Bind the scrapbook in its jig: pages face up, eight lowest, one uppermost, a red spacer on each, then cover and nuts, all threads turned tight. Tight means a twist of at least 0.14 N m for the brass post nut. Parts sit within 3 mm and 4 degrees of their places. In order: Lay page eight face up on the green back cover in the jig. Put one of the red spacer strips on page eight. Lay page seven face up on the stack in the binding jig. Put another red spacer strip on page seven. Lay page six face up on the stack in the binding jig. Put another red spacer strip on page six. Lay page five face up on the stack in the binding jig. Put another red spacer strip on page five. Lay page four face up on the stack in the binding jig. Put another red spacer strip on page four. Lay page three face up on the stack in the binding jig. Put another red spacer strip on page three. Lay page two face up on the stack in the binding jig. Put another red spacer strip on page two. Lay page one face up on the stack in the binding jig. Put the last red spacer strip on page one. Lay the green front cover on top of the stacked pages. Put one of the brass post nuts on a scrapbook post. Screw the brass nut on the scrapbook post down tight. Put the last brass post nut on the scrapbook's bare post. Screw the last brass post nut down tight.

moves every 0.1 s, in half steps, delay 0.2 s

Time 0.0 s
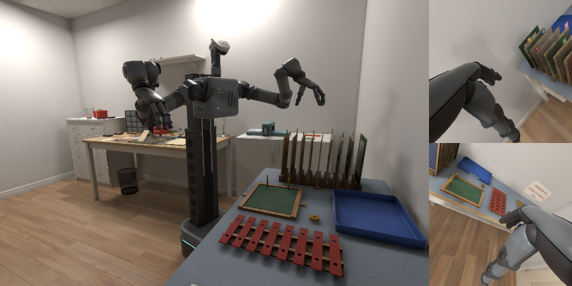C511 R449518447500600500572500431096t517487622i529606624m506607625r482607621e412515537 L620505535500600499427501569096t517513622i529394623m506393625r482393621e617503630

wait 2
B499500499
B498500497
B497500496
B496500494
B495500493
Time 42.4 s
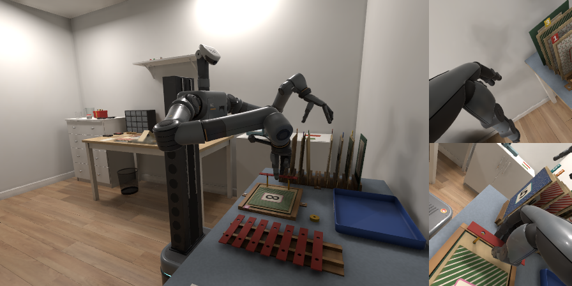C511 R558570448499600503546498589016t516531623i525562625m506563624r486542556e463526430 L627526523500600499411501546096t517513622i529394623m506393625r482393621e589526612

R500510500498500501500
R500510500
R501510502
R501510502
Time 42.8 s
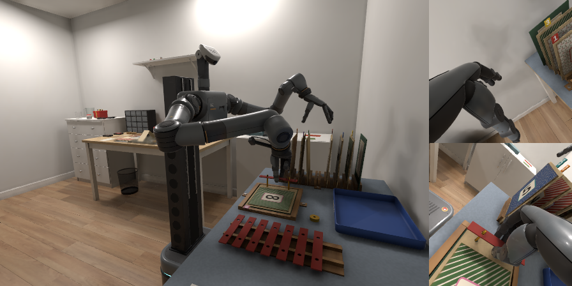C511 R558572447499600501546500589016t516531623i525562625m506563624r486542556e463527430 L627526523500600499411501546096t517513622i529394623m506393625r482393621e589526612

R500510500498500501500
R500510500
R500510500498500501500
R500510500
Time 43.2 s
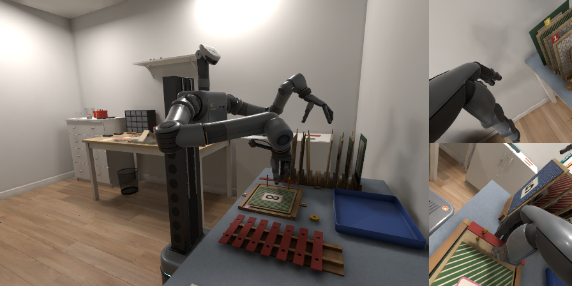C511 R559574447498600501546500589016t516531623i525562625m506563624r486542556e463528431 L627526523500600499411501546096t517513622i529394623m506393625r482393621e589526612

R500510500498500501500
R500510500
R501510502
hold
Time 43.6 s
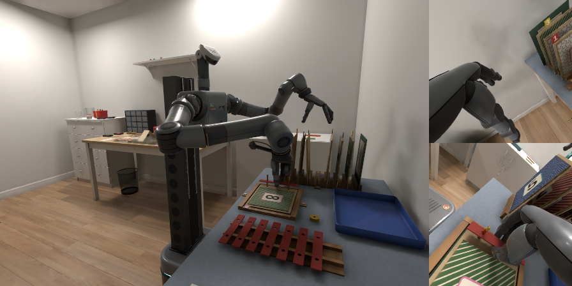C511 R559577447497600500546502589016t516531623i525562625m506563624r486542556e464529431 L627526523500600499411501546096t517513622i529394623m506393625r482393621e589526612

R498504501
hold
hold
hold
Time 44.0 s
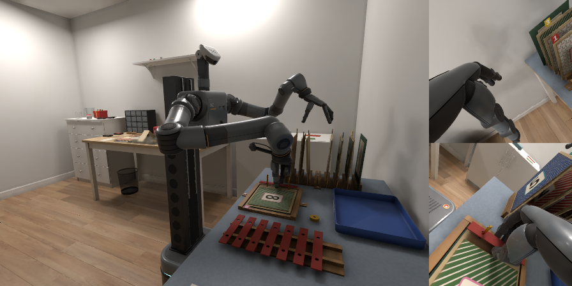C511 R558578448497600500546502589016t516531623i525562625m506563624r486542556e464529431 L627526523500600499411501546096t517513622i529394623m506393625r482393621e589526612

Rt501506499i500496499m500497499
Rt500499500i500499500m500499500
R500498500i500501500m500501500
Rt500499500i500502500m500502500
Rt500499500i500503500m500503500
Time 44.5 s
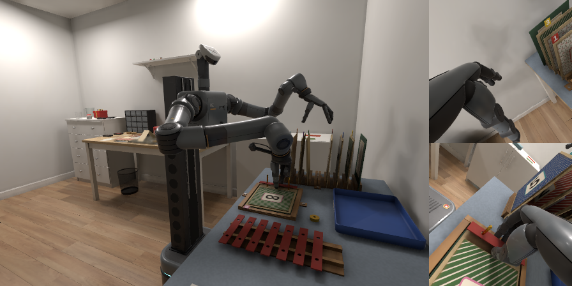C511 R558578448497600500546502589019t516529623i525563625m506564624r486542556e464529431 L627526523500600499411501546096t517513622i529394623m506393625r482393621e589526612

R500500500t500498500i500503500m500503500
Rt500497500
Ri500503500m500502500r500499504
Rr500498506
Rr500498508
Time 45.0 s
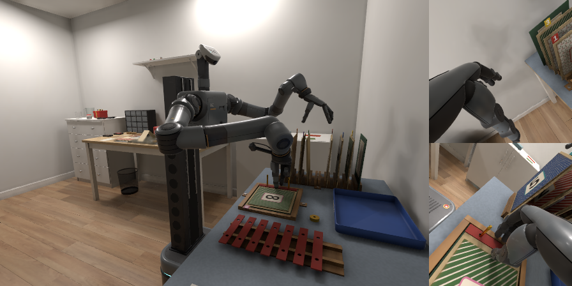C511 R559578448497600500546502589024t516526623i525566625m506567624r486542556e464529431 L627526523500600499411501546096t517513622i529394623m506393625r482393621e589526612

Rm500501500
Rr500500504
hold
Rr500500502
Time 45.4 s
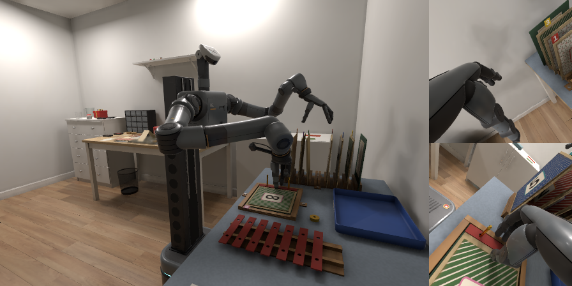C511 R559578448497600500546502589026t516526623i525568625m506568624r487540565e464529431 L627526523500600499411501546096t517513622i529394623m506393625r482393621e589526612

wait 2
R500490500
R500474500498504501500
R500460500498512501500t501504500i500495499m500496500
R498452501500520500500
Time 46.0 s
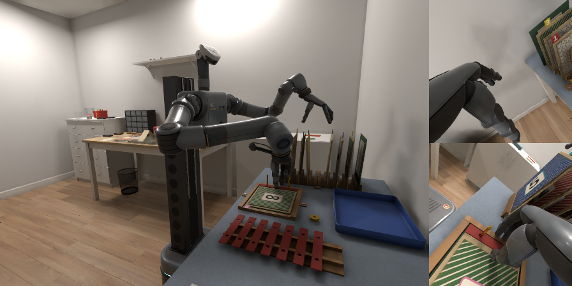C511 R559577448497600500546502589027t516526623i525568625m506569624r487540567e464529431 L627526523500600499411501546096t517513622i529394623m506393625r482393621e589526612

R498448501499528498500t500504500i500496500m500496500
R500448500499534498500t500501500i500499500m500499500
R500450500500538500500t500505499i500498500m500498500r500500498e470460495
R500450500500538500500t500499500i500499500m500500501r500501500
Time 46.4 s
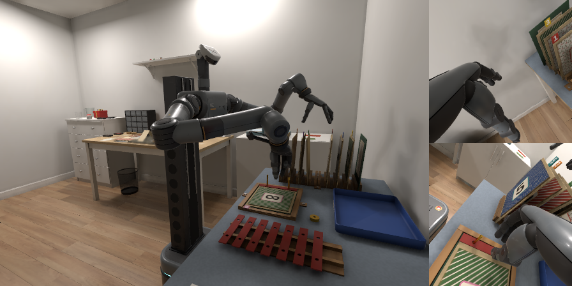C511 R558566448498600499561502579018t517530623i525564624m506564624r487540567e458522430 L627526523500600499411501546096t517513622i529394623m506393625r482393621e589526612

R500450500500538500500t500504499i500498499m500498499r500500499
R500452500500536500500t500499501i500501500m500499500r500500501
R500450500499536498500t500502500i500499500m500498499
R500450500499538498500t501506499i500497500m500496499r500500498
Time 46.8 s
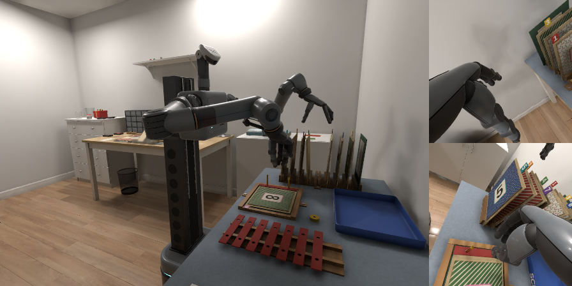C511 R559555448498600499581502559015t517532623i525562624m506563624r487540566e453514429 L627526523500600499411501546096t517513622i529394623m506393625r482393621e589526612

R498450501500538500500t500499500i500500501m500500501r500500501
R500450500500538500500r500500501
R501450502501538497500m500502501
R500452500499536498500i500501500m500501500
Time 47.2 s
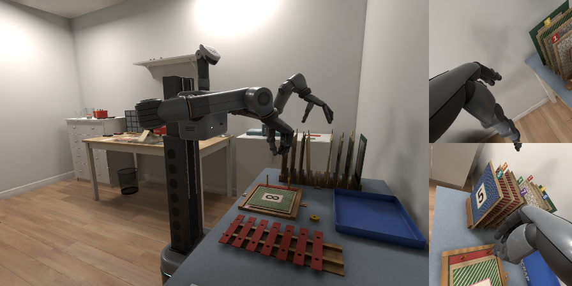C511 R558544448498600499594502534012t517534623i525562625m506561624r487540566e449505430 L627526523500600499411501546096t517513622i529394623m506393625r482393621e589526612

R502450504500536500500
R508448507500538500500
R519448515500538500500
R534450527500538500500
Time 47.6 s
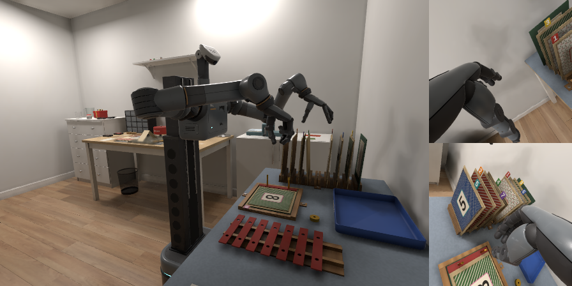C511 R559533448499600500600501508016t517531623i525563625m506563625r487540567e448498430 L627526523500600499411501546096t517513622i529394623m506393625r482393621e589526612

R550458540500534500500
R562470551499530498500
R571486558499528498500
R577500566499526498500
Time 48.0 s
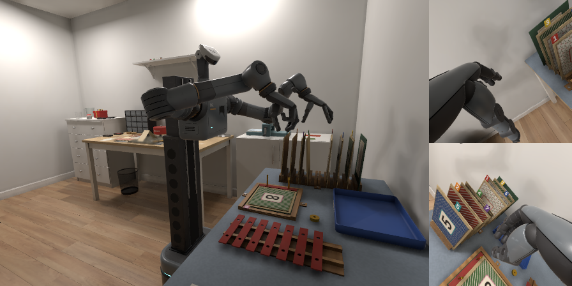C511 R565524453499600500599501483016t517531623i525563625m506563625r487540567e460502427 L626526523501600499411501546096t517513622i529394623m506393625r482393621e589526612

R578506568499524498500
R576508564499522498500
R563508553499518498500
R543506536500512500500
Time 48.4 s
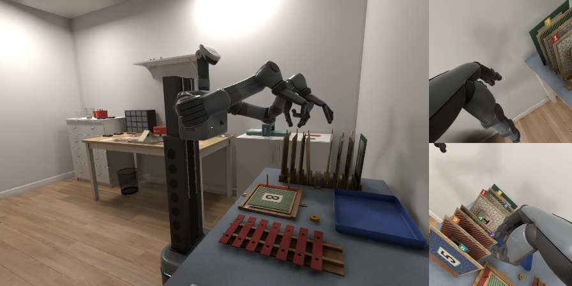C511 R582523466500600500593500464016t517531623i525563625m506563625r487540567e487507428 L627526523500600499411501546096t517513622i529394623m506393625r482393621e589526612

R522504520500506500500
R508502507
hold
hold
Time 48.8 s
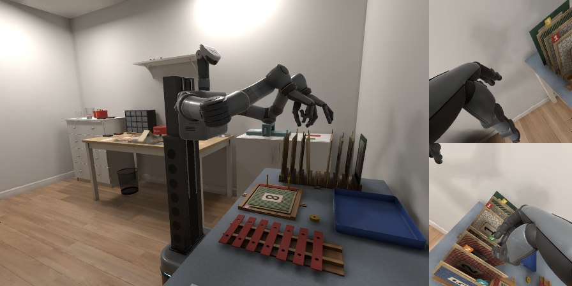C511 R592525475499600499589500455016t517531623i525563625m506563625r487540567e502508434 L627527523500600499411501546096t517513622i529394623m506393625r482393621e589526612

hold
R499510498
R498522496
R498532496502500499500
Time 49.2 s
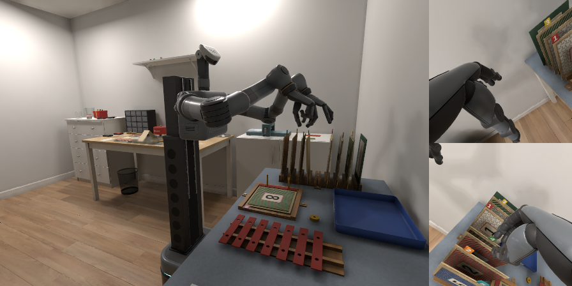C511 R592525475500600500589500455016t517531623i525563625m506563625r487540567e502509434 L627526523500600499411501546096t517513622i529394623m506393625r482393621e589526612

R499536498t500502500i500496500m500497500
R500534500t500504501i499494500m500495500
R498530501m500495500
R496524502t500505500i499494500m500494500
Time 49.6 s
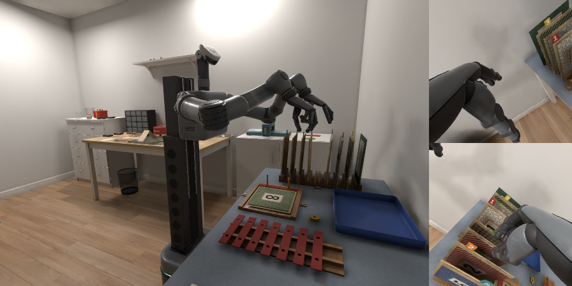C511 R592531474500600500589500455015t517531623i525562625m506562625r487540567e500512433 L627526523500600499411501546096t517513622i529394623m506393625r482393621e589526612

R495520503t500506500i499494500m500494500
R495514503t500506500i499494500m500494500
R496508502t501505498i500496498m500498498
Rt502515494i499492496m500495496r500500497
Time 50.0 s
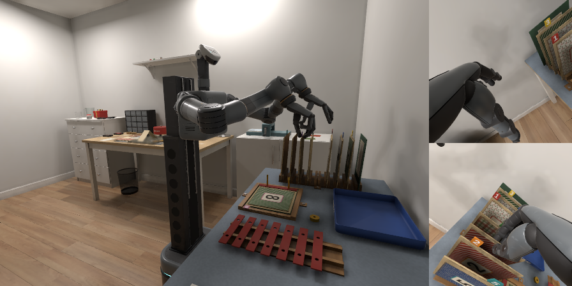C511 R591537475500600500589500455003t517536624i524555626m506555625r487540567e498514433 L627526523500600499411501546096t517513622i529394623m506393625r482393621e589526612

R499502498t503524489i499489494m500491494
R501484493t504526488i499487494m500489494r500500497e495486496
R499464485i499486494r500500497
R493446470t504524489r500500497
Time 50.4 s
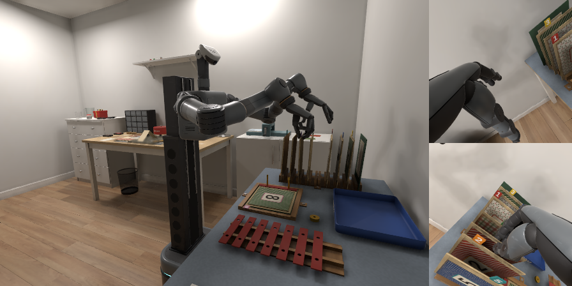C511 R591537475500600500589500455000t516538623i524554625m506554624r487540564e498513433 L627527523500600499411501546096t517513622i529394623m506393625r482393621e589526612

R483440455r500500497
R472438438r500500497
R463444424
R457460412r500501497
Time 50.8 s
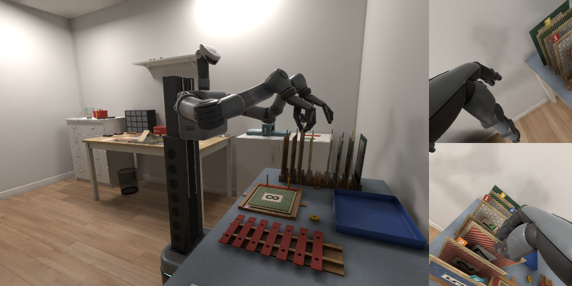C511 R589526467500600500589500455000t517539623i524554625m506554624r487540561e493508430 L627527523500600499411501546096t517513622i529394623m506393625r482393621e589526612

R454476407500502500500
R453490409503504501500e417480487
R453500414506508503500r500501499e422480493
R455504426514514506500e438484498
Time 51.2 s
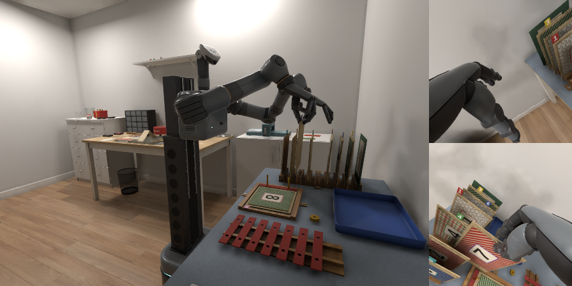C511 R579518448500600501589500454000t517539623i524554625m506554624r487541558e476504427 L627526523500600499411501546096t517513622i529394623m506393625r482393621e589526612

R456506437522518507500e452484502
R458510445525522509500e452484502
R458514450528526510500
R461514450528526510500
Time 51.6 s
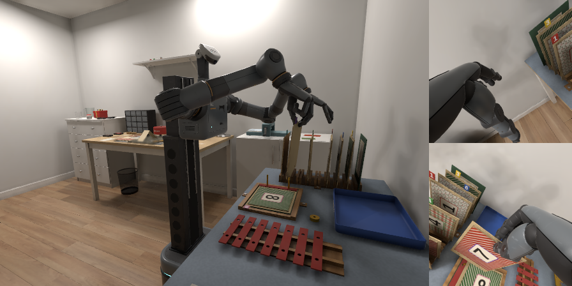C511 R571519435498599511585508447000t517539623i524554625m506554624r487542557e466501427 L627526523500600499411501546096t517513622i529394623m506393625r482393621e589526612

R459518451528526510500
R461520455528524510500
R464522456528524510500
R464524456528526510500
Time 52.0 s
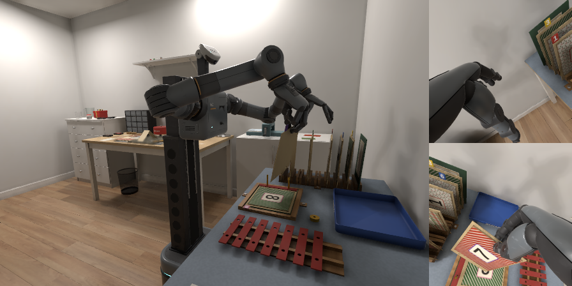C511 R560523424495594535571528435000t517539623i524554625m506554624r487542557e457498428 L627526523500600499411501546096t517513622i529394623m506393625r482393621e588526612

R465526458528526510500
R465528459527524509500
R466530461529524508500
R467532463530526509500
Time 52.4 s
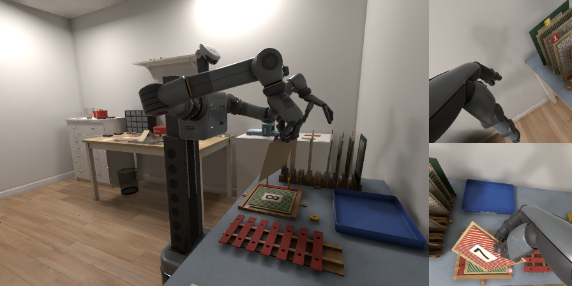C511 R553528415497584555555547431000t517539623i524554625m506554624r487542557e453497429 L627526523500600499411501546096t517513622i529394623m506393625r482393621e588526612

R468534465528524510500
R469536466528524510500
R470536468528524510500
R471540470528524510500
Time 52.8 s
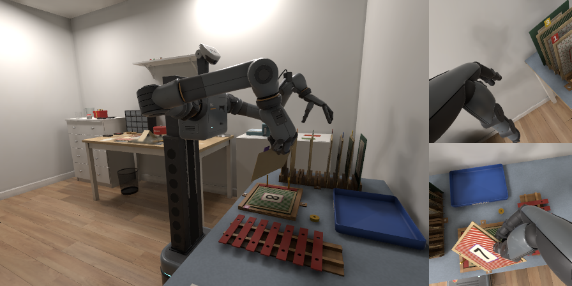C511 R546535408504570571539565435000t517539623i524554625m506554624r487542557e452499429 L627526523500600499411501546096t517513622i529394623m506393625r482393621e589526612

R474542471528526510500
R476544474528524510500
R476544476527524509500
R477546478527526509500
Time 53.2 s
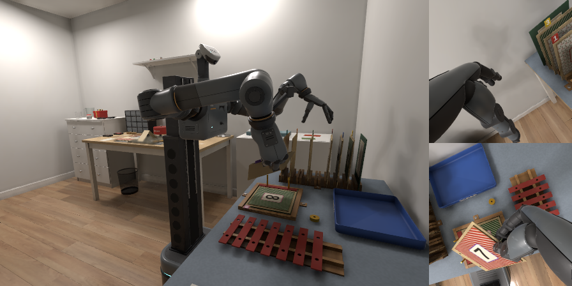C511 R540543402514554583523580444000t517539623i524554625m506554624r487542557e453503429 L627526523500600499411501546096t517513622i529394623m506393625r482393621e589526612

R479546481528526510500
R482544482530524509500
R485542485530524509500
R487540489527524509500
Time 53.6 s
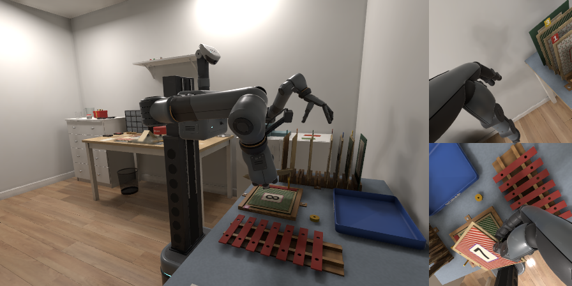C511 R536552398528537589508591460000t517539623i524554625m506554624r487542557e455509428 L627526523500600499411501546096t517513622i529394623m506393625r482393621e589526612

R489534492524522508500
R491524496519516506500
R495516498512510505500
R497508499
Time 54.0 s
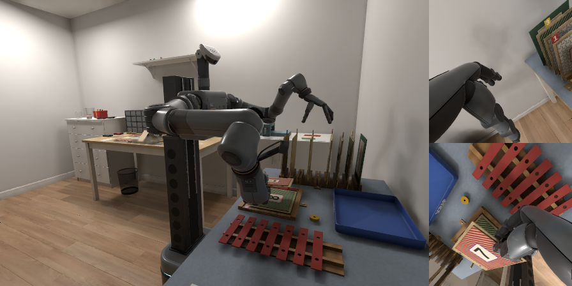C511 R534560395541521589497598478000t517539623i524554625m506554624r487542557e457514428 L627526523500600499411501546096t517513622i529394623m506393625r482393621e589526612

hold
R500498500500500500500
hold
R502498504
R506494515502500499500t504523490i499485493m500490495r500501499
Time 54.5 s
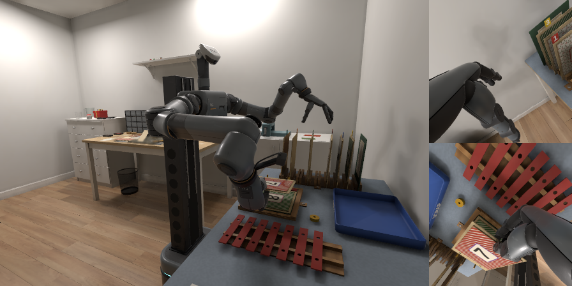C511 R533561395544519588495598482000t517539623i524554625m506554624r487542557e457514428 L627526523500600499411501546096t517513622i529394623m506393625r482393621e589526612

R512490528503502501500
R516490539e477482503
R519492546e479480502
R518498543e483486502
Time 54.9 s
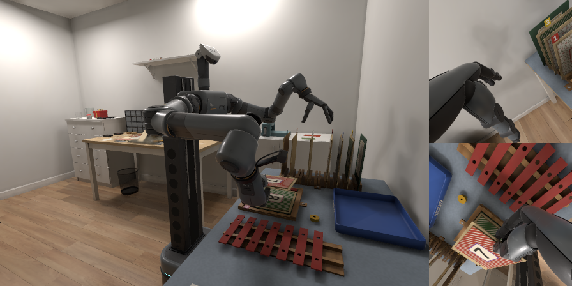C511 R536559400544518588494598483000t517539623i524554625m506554624r486543556e454512429 L627526523500600499411501546096t517513622i529394623m506393625r482393621e589526612

R516504535e488494502
R511508521e492496502
R506506511
R502502504502500499500
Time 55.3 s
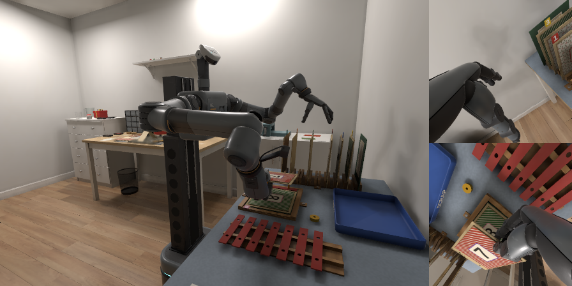C511 R539560408544518588494598483000t517539623i524554625m506554624r486543556e451510429 L627527523500600499411501546096t517513622i529394623m506393625r482393621e589527611

hold
R500500500
hold
hold
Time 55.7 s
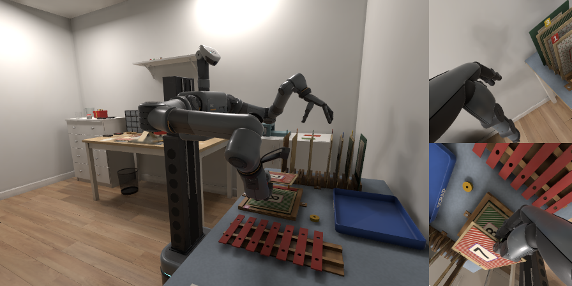C511 R540561408545517588494598484000t517539623i524554625m506554624r486543556e451510429 L627526523500600499411501546096t517513622i529394623m506393625r482393621e589527611

R498502501501500502500
R498506501
R500506500501498502500
R500504500
R500506500
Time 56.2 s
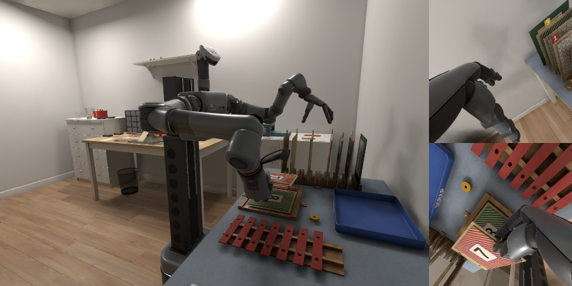C511 R539561408544517588494599484000t517539623i524554625m506554624r486543556e452511429 L627526523500600499411501546096t517513622i529394623m506393625r482393621e589527611

R498510501
R500512500
R500514500498500501500
R501518502496500502500
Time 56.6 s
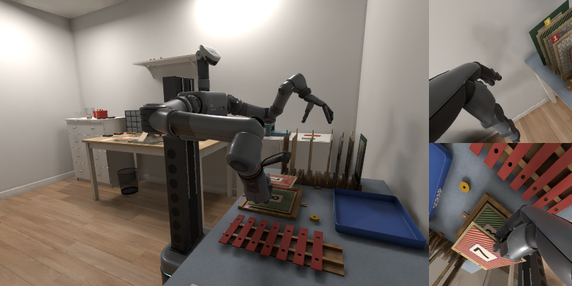C511 R539563408543517588493599484000t517539623i524554625m506554624r486543556e452512429 L627526523500600499411501546096t517513622i529394623m506393625r482393621e589527611

R501522502496500502500
R499524503495500503500
R499524503495500503500
R501518502495500503500
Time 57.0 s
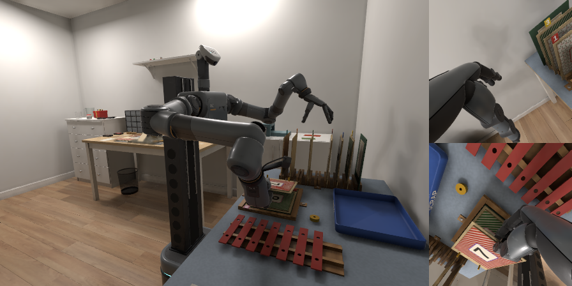C511 R539568408543521588492598481000t517539623i524554625m506554624r486543556e453513429 L627526523500600499411501546096t517513622i529394623m506393625r482393621e589527611

R501512502
hold
hold
hold
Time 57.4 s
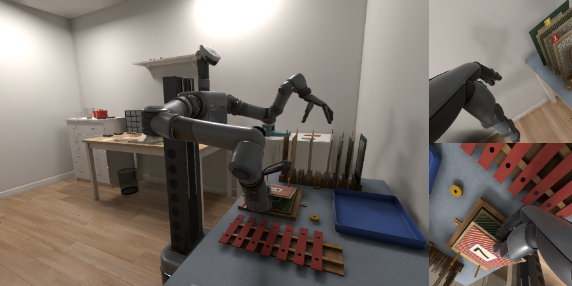C511 R540571409543523587490597479000t517539623i524554625m506554624r486543556e453514429 L627526523500600499411501546096t517513622i529394623m506393625r482393621e589527611

R501498502491500505500t502512496i499492497m500495498
R502496504481500507500t500501500i500499500m500499500
R503496505474500511500t500499500i500501500m500501500
R502500508472500515500t500501500m500500499
R502502508468500517500t500500499m500500499
